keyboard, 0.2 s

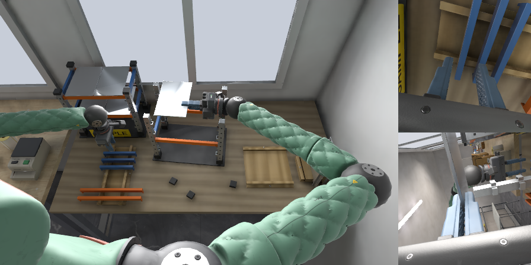R -81 777 707, -99 0 11, 1 100 1, 4. L -434 998 667, 1 100 0, 0 0 -100, 32. Base. Camera 1107, -2 81 59, 100 3 0

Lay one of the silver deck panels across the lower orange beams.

R> f33 w1 i1 x4
